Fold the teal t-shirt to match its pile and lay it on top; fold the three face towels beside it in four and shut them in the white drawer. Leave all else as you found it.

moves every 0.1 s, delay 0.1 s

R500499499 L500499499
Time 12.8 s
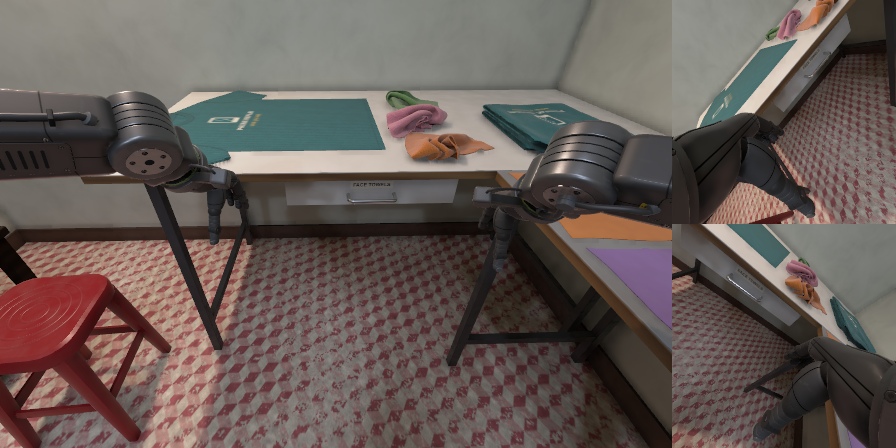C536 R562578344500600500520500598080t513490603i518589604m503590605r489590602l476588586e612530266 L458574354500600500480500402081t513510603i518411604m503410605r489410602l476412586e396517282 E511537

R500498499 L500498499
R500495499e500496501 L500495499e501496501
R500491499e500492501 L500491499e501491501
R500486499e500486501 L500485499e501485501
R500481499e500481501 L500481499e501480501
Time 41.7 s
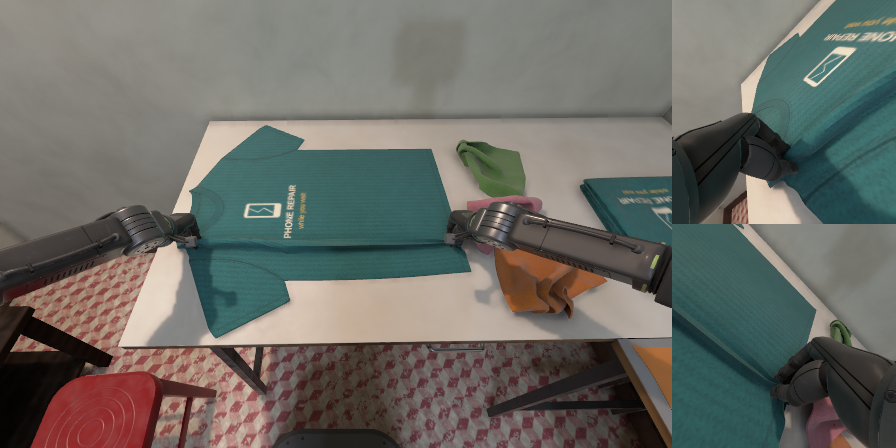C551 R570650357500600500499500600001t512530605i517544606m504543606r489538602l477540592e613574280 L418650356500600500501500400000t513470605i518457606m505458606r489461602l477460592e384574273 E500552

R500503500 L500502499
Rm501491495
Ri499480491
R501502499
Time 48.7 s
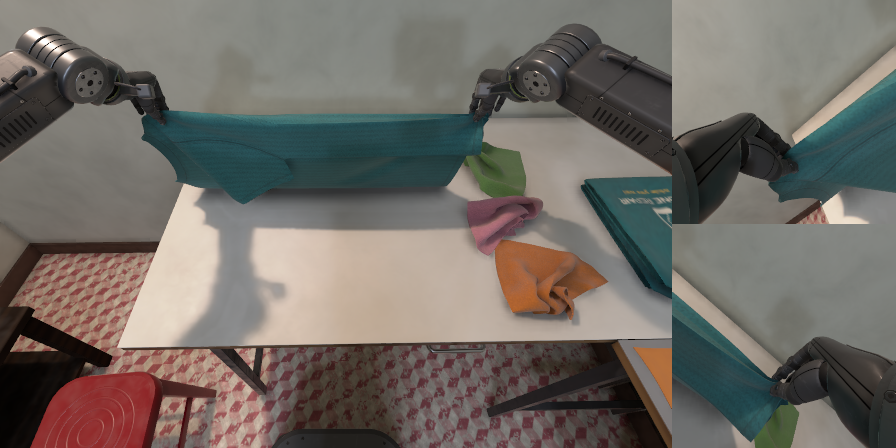C551 R570585387500598521499479598000t514531605i519544606m502541606r489538602l477540592e609554290 L417585385500598520502520402000t514470605i519456606m505458606r489460602l477460592e388556284 E500552

hold
hold
hold
hold
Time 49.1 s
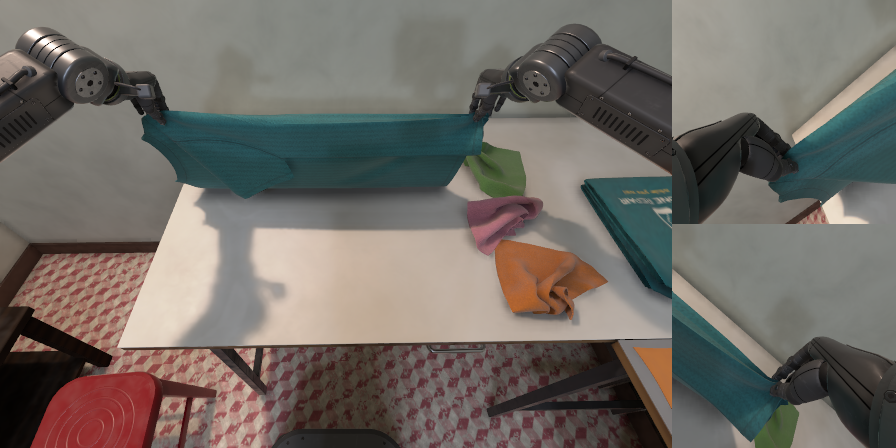C551 R570585387500598521499479598000t514531605i519544606m502541606r489538602l477540592e609554290 L417585385500598520502520402000t514470605i519456606m505458606r489460602l477460592e388556284 E500552

hold
R500503495e501500499 L500503495501500500500
R500508492501500500500e503501497 L500508491
R501515487502500500500e508503491 L500514486502500500500
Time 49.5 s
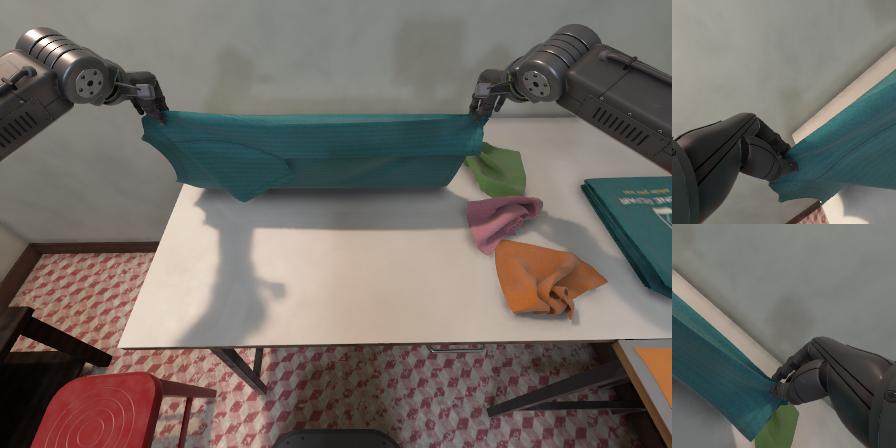C552 R570585387500598521499479598000t514531605i519544606m502541606r489538602l477540592e610554289 L417585385500598521502521402000t514470605i519456606m505458606r489460602l477460592e388556284 E500552

R500519483503500501500e510508488 L500519483503500500500
R501523480503500501500 L500522480503500500500
R500523479 L501523479503500501500
R501524478502500500500 L501523478503500500500
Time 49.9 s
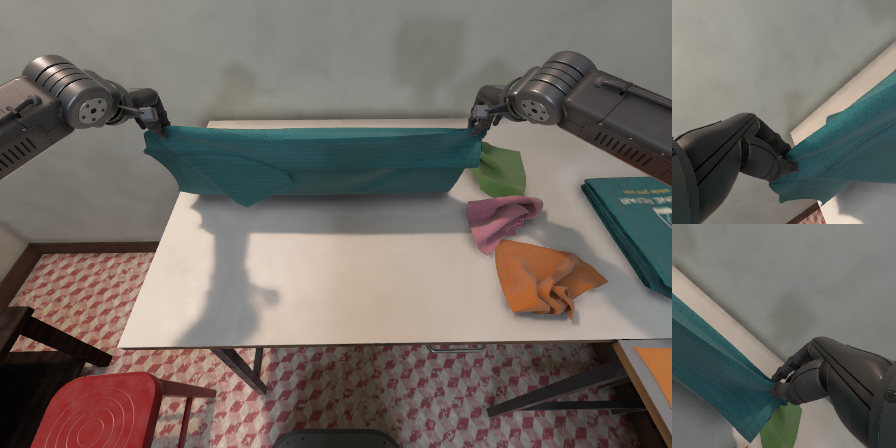C551 R570591382500597524499476597000t514531605i519544606m502541606r489538602l477540592e613556285 L417592380500597523502523403000t514470605i519456606m505458606r489460602l477460592e385559279 E500552

R501524478503500500500 L501523478503500500500
R500523478 L501523478503500500500
R500523478503499500500 L501523478
R500522478 L500523478502501500500
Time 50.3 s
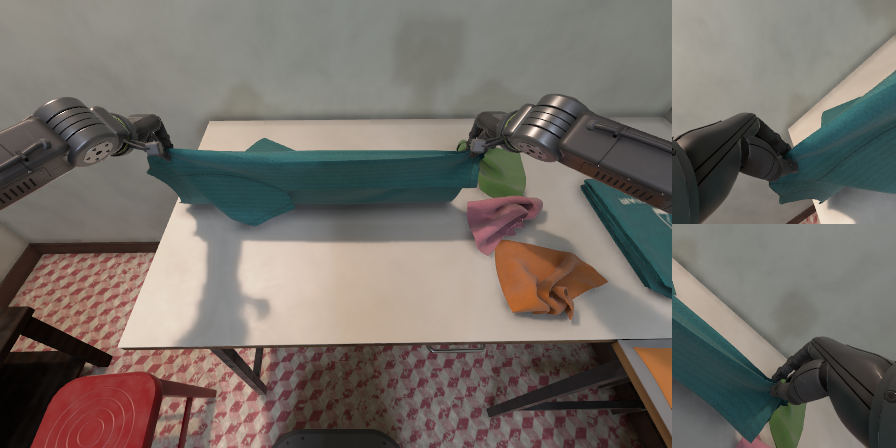C551 R571600375500596527499473596000t514531605i519544606m501541606r489538602l477540592e617560280 L417600374499596527502527404000t514470605i519456606m505458606r489460602l477460592e381561273 E500552

R500523478502500501500 L500523477502501500500
R500522478502500501500 L501522477503500500500
R501522478503500500500 L501522477503500500500
R501522477503500500500 L501522477503500500500
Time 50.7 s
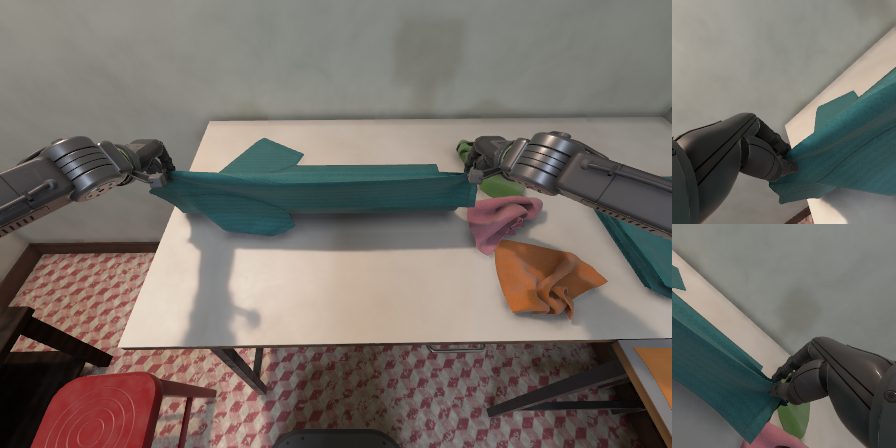C551 R570608368499596529499471596000t514531605i519544606m501541606r489538602l477540592e619563275 L417608367499596530501530404000t514470605i519456606m505458606r489460602l477460592e379563267 E500552

R501522477 L500522477
R500522477502500500500 L500522477502500500500
R500521477502500500500 L500522477502500500500
R500521476502500500500 L501521477502500500500
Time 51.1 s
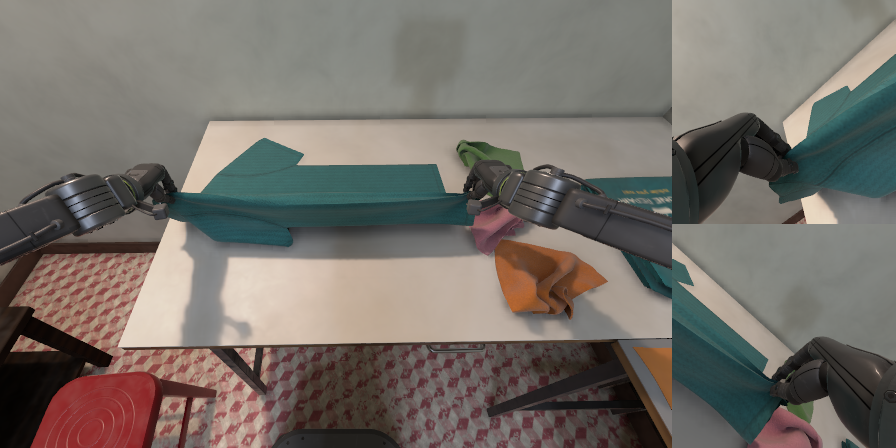C551 R571615361500595532499468595000t514531605i519544606m501541606r489538602l477540592e622566270 L418615359499595532501532405000t514470605i519456606m505458606r489460602l477460592e377564262 E500552

R501521476502500500500 L501521476502500500500
R500521476502500500500 L501521476502500500500
R501521476503500500500e504503489 L500521476502500500500
R501521475 L500520475502500500500
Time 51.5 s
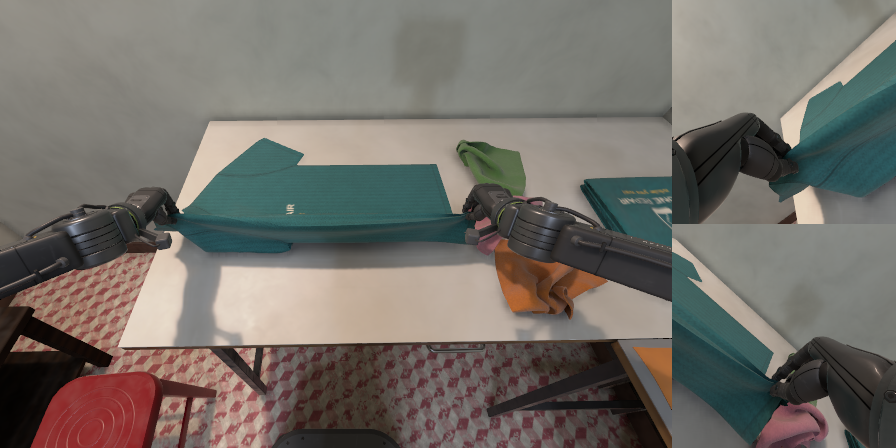C551 R571623354500594534499466594000t514531605i519544606m501541606r489538602l477540592e623568265 L418623352499594535501535406000t514470605i519456606m505458606r489460602l477460592e375565257 E500552

R500520475502500500500 L500520475502500500500
R500520475502500501500 L501519475503500500500
R501519475503500500500 L500519475
R501519474503500500500 L501519474503500500500
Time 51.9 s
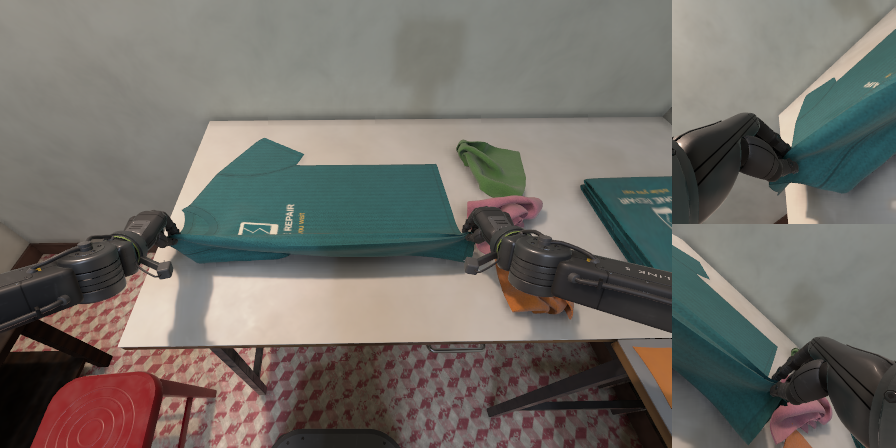C551 R571630346500593537499463593000t514531605i519545606m501541606r489538602l477540592e624569262 L418630344499593537501538407000t514470605i519456606m505458606r489460602l477460592e375566253 E500552

R501519474503500500500 L500519473503500500500
R500518473503500500500 L501518473503500500500
R500517473 L501517473503500500500
R500517472502500500500 L501517473
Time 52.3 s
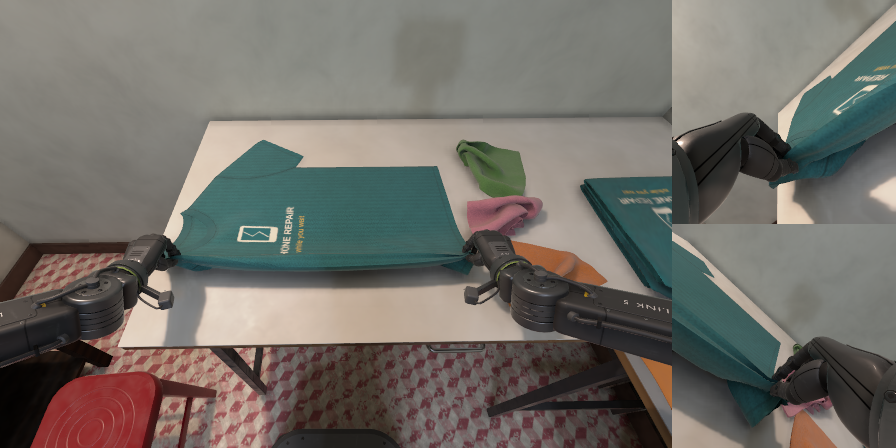C551 R571636337500591541499459591000t514531605i519545606m501541606r489538602l477540592e625571258 L418636336499591541501541409000t514470605i519456606m505458606r489460602l477460592e374566250 E500552

R501516472 L500516473
R501515472 L500515472
R501514472 L500513471
R501513471 L500513471
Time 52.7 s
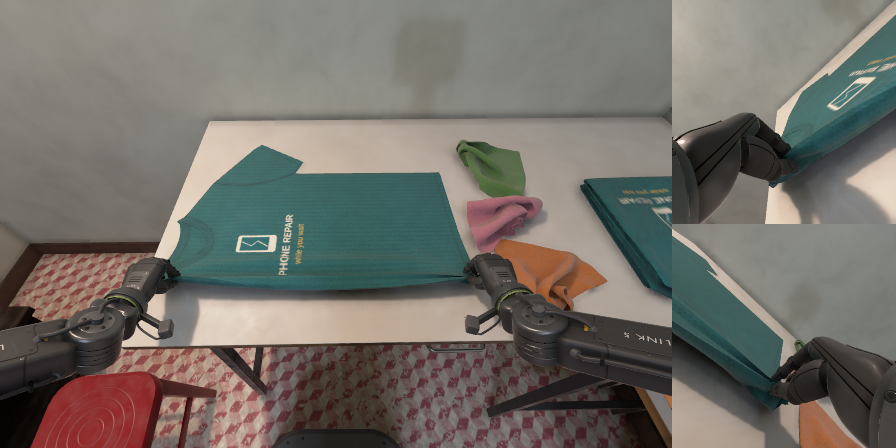C551 R571642328500591542499458591000t514532605i519545606m501541606r489538602l477540592e626572254 L418642327499591542501542409000t514470605i519456606m505458606r489460602l477460592e374566247 E500552

R500512471 L501512471
R500509475 L501509475
R500506480 L500507480
R501504487 L500504488
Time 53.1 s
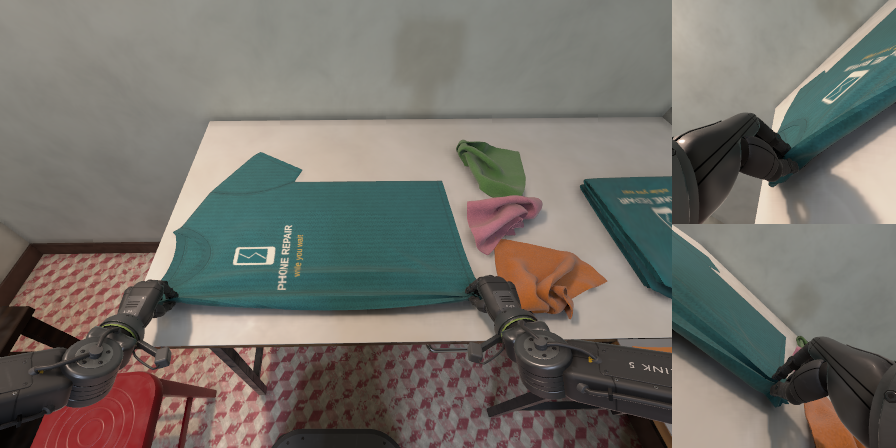C551 R571646319500591542499458591000t514532605i519545606m501541606r489538602l477540592e626573251 L418646318499591542501542409000t514470605i519456606m505458606r489460603l477460592e373566245 E500552

hold
L500500497
R500500499
hold
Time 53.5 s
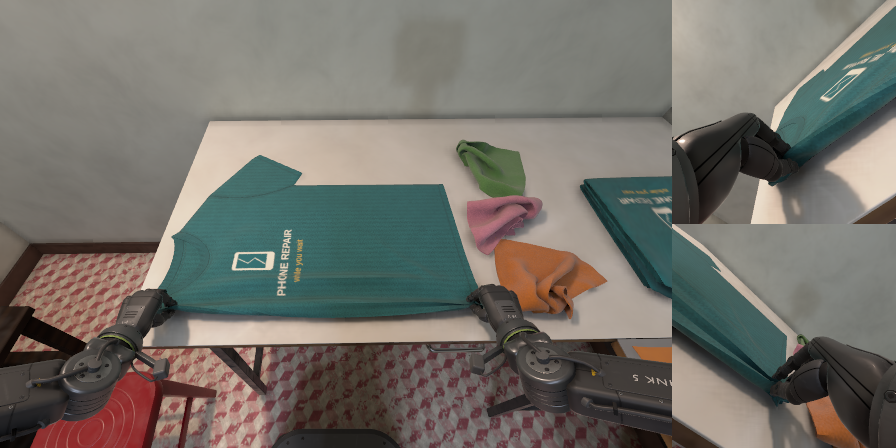C551 R571647316500591542499458591000t514531605i519545606m501541606r489538602l477540592e627573250 L418647315499591542501542409000t514470605i519456606m505458606r489460603l477460592e373566244 E500552

L500499499
hold
Rt503529486i497483493m502494496r499503501l499502501 Lt503470485i497516492m499506496r500498500l498497501
R500499499t500508496i498501499m501508500r499513502l498511503 Lt500491496i499498499m499491500r499490502l496488503
Rt499483500i500521501m501526501r498531502l499526502 L500499499t499518500i499478501m498474501r499471501l498471501
R501498498499500500500t499472500i500527499m501529500r499531500l501527499 L500498498499500500500t499528500i499472500m499472500r499469500l501471499
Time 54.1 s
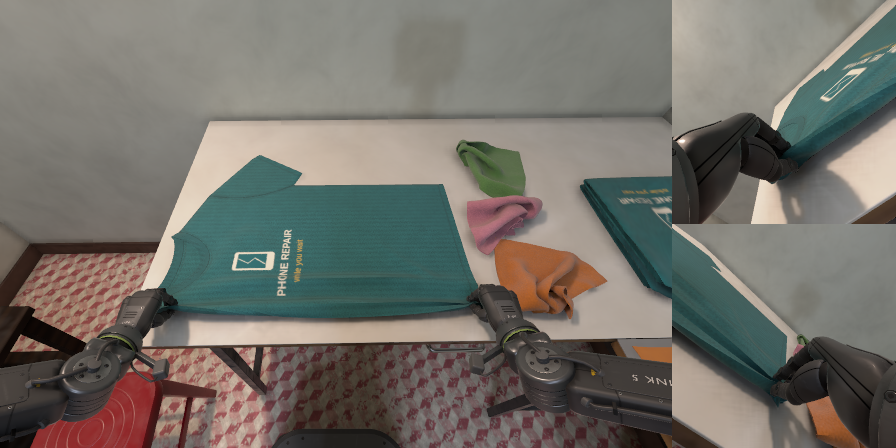C551 R571647316500591542499458591002t513531605i518547607m502546606r488546603l475548594e627573250 L418647315499591542501542409003t514468604i519453606m504452606r488453604l474452594e373566244 E500552

Rt500470499i500526498m502520499r501518499l502523497 Lt499529500i499476499r501479498
R501498498498499500500t500484499m501512499r502508498 L500498498498500500500t500515499i499487498m500490498r502491498l502489497
R500498498t500496499i500506498m501505499r502505499l501507498 L500498498t500504499m500496499r502497499l501494498
R500498498498499500500r501504499l501502499 L500498498498500499500
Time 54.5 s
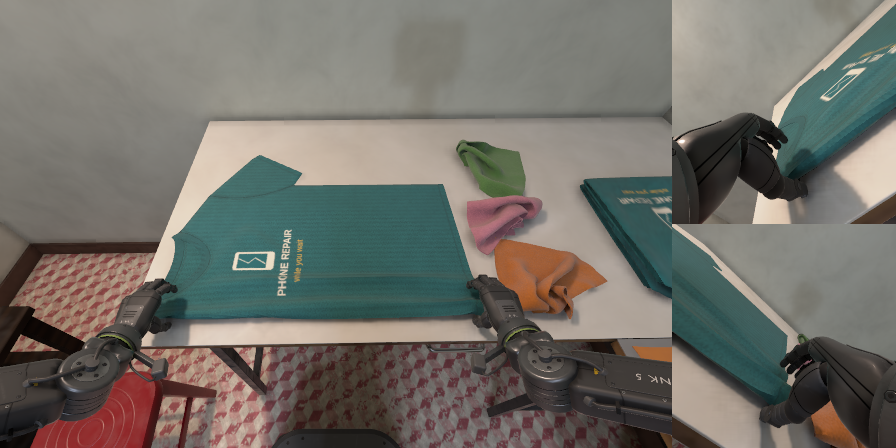C551 R571646316499591540499460591057t513504604i518574605m503573606r489572603l476575592e627572250 L418647314499591541501541409057t513496605i518426605m503427605r489427603l477427592e373565244 E500552

R500498498 L501498498
R500498497498500500500 L501498497498501500500
L501498497
R500498498l500499500 L500498498499500500500
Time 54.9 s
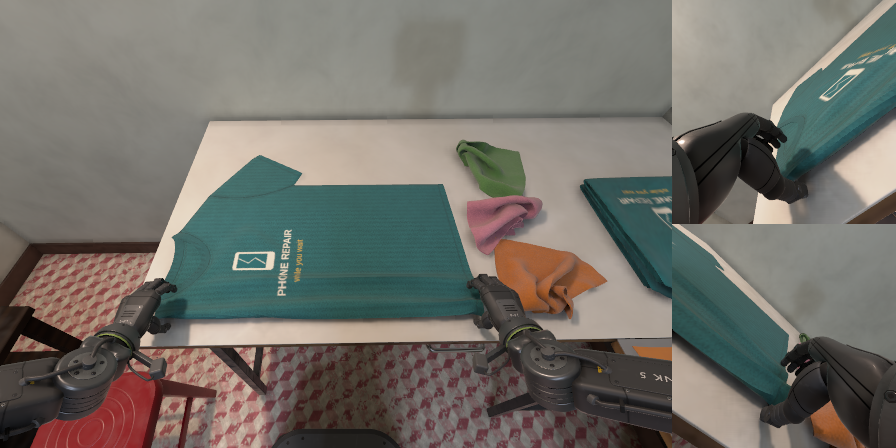C551 R571646315499592538498461592057t513504604i518575605m504574605r490575602l477576591e627571249 L418646314500592539501539408058t513496604i517425605m503426605r490426603l477426592e373564244 E500552

hold
Rl500499501
L500499499
hold
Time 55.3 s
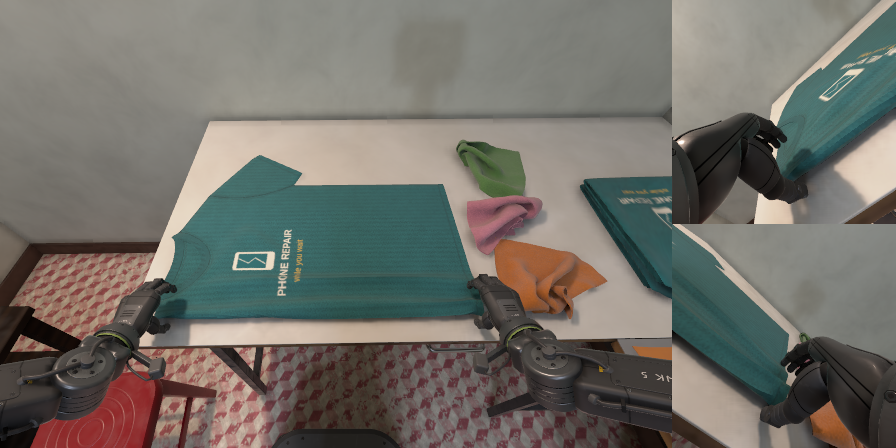C551 R571646315499592538499462592057t513504604i518575605m504574605r490575602l477575592e627571249 L418646313500592538501538408058t513496604i517425605m503426605r490426603l477426592e373563244 E500552

Rl500501500
hold
R501498499499500500500 L499498499499500500500
R502489499497500500500 L497489499497500500500
R503478500494500500500 L495478500494500500500
R504468501491500500500 L494468500490500500500
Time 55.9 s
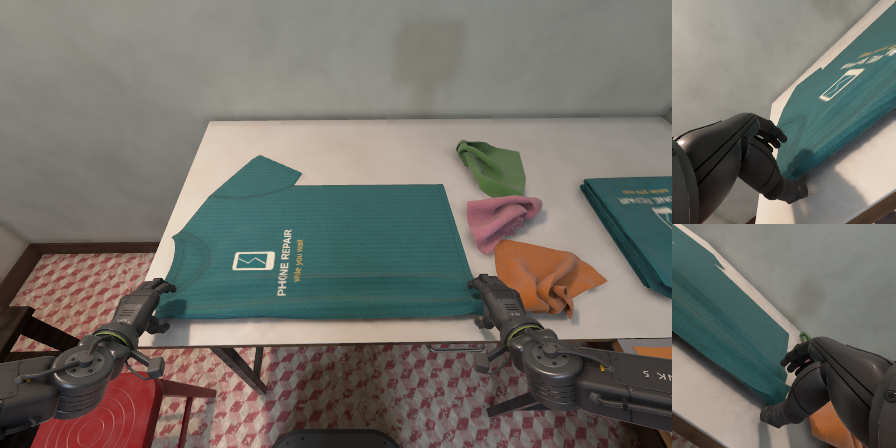C551 R571645315499593537498463593057t513504604i518575605m504574605r490575602l477576592e628570249 L418645313500593537501537407058t513496604i517425605m503426605r490426603l477426592e373562243 E500552

R504464503488500500500 L494464502488500500500
R502468511487500500500 L497467511488500500500
R500475522488500500500 L500474523489501500500
R497481537490500500500 L503481538490501500500
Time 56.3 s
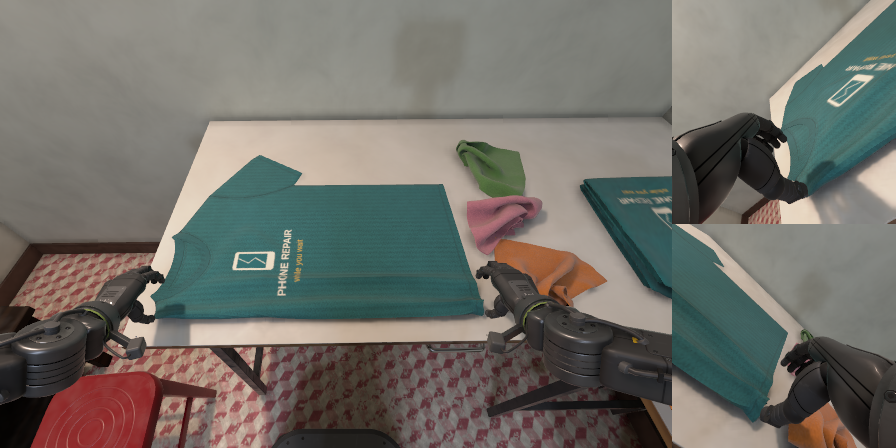C551 R573634317500597525499475597057t513504604i518575605m504574605r490575602l477576592e629562247 L416634315499597525502525403058t513496604i517425605m503426605r490426603l477426592e372553241 E500552

R496485550491500500500e492509533 L505486551491500499500
R496488559492500500500 L505489559491500499500e506531535
R496491563492500500500 L505491562492500499500e510532542
R496494560493500500500 L505494560493501500500
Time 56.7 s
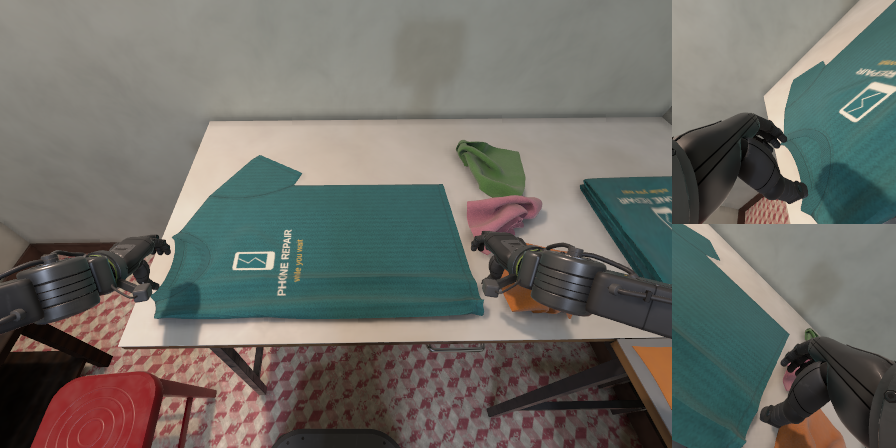C551 R572629331500599514499486599057t513504604i518575605m504574605r490575602l477576592e627564256 L417629329500599514502514401058t513496604i517425605m503426605r490426603l477426592e372559247 E500552

R496497556495500500500 L504497556495501500500
R497501552496500500500 L503501552496500500500
R498505550496500500500 L502505550496500500500
R498509549496500500500 L501509549496500500500
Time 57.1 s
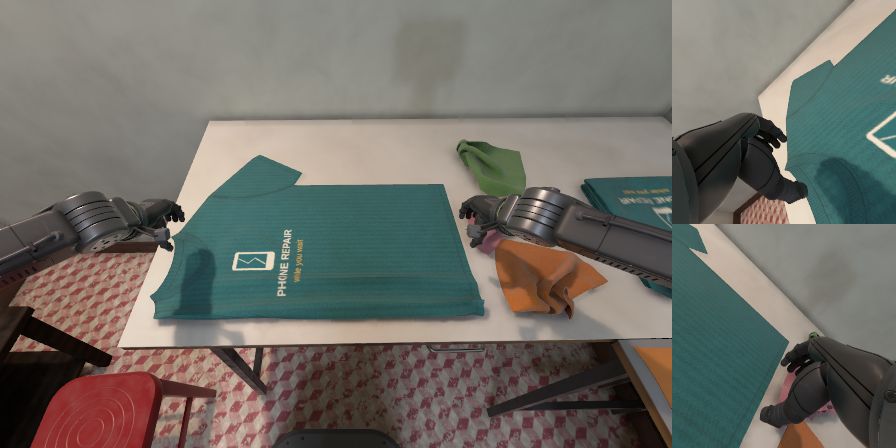C551 R571628351500600506498494600057t513504604i518575605m504574605r490575602l477576592e621568270 L418628349500600506501506400058t513496604i517425605m503426605r490426603l477426592e377568261 E500552

R498513549497500500500 L500513549496500500500
R498517549498501500500e469509537 L500517548497499501500
R499519547498501500500 L500519547498499501500
R499518540 L500519539
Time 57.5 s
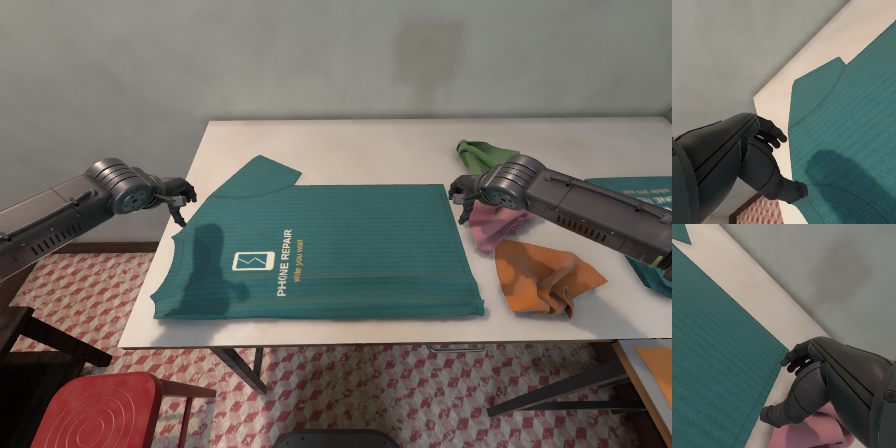C551 R570632368499600501498499600057t513504604i518575605m504574605r490575602l477576592e612572282 L419632366501600501500501400058t513496604i517425605m503426605r490426603l477426592e386574275 E500552

R500515531 L499516530
R501510518 L499511517500500501500
R501505507
hold
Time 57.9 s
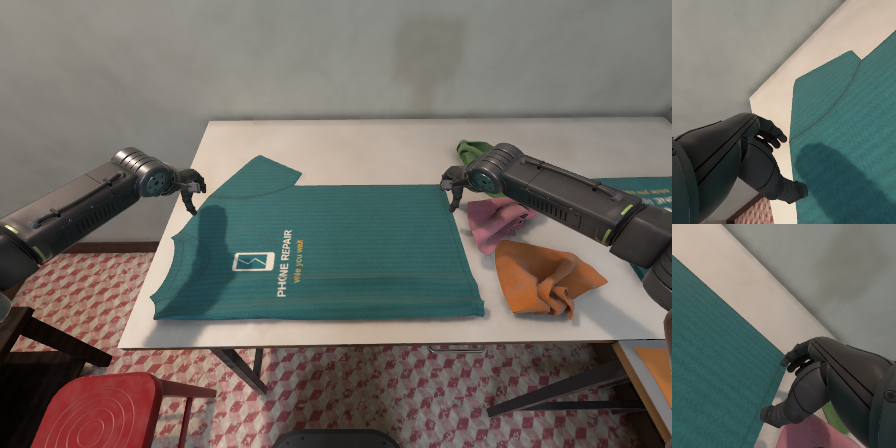C552 R570637379499600500499500600057t513504604i518575605m504574605r490575602l477576592e604574290 L419637377500600500501500400058t513496604i517425605m503426605r490426603l477426592e394578284 E500552

hold
L500500499
hold
R500504499 L500503500
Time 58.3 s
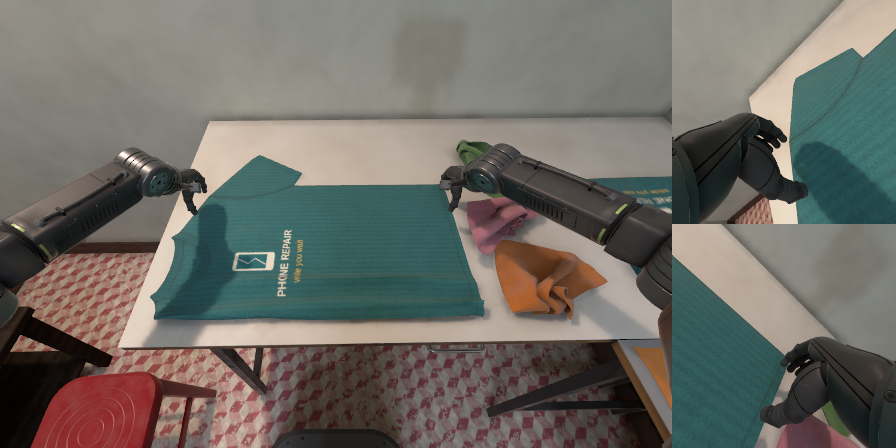C551 R570638380500600500499500600057t513504604i518575605m504574605r490575602l477576592e603574291 L418638378500600500501500400058t513496604i517425605m503426605r490426603l477426592e395579285 E500552

R500510500 L500510500
R500516500 L500516500
R500519500 L501519500
R500521500500500499500 L501520500501499499500
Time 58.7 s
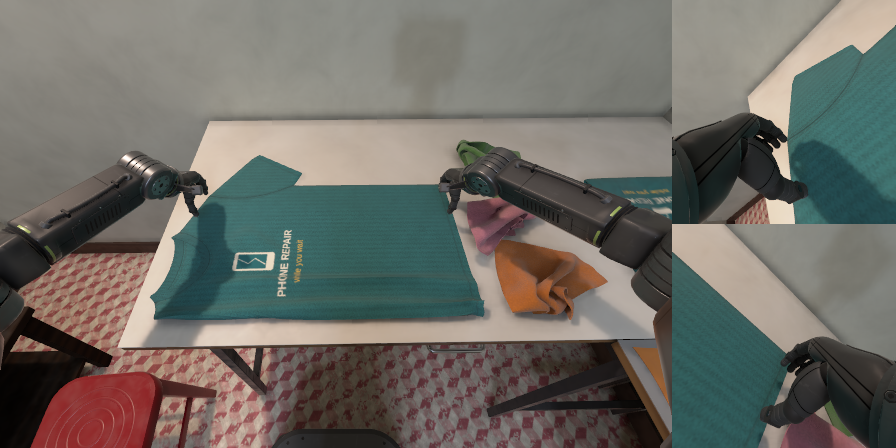C551 R570641380499600500499500600057t513504604i518575605m504574605r490575602l477576592e602576291 L418641379500600500501500400058t513496604i517425605m503426605r490426603l477426592e396580285 E500552

R499521500 L501520500
R500516500 L501517500
R500510500
hold
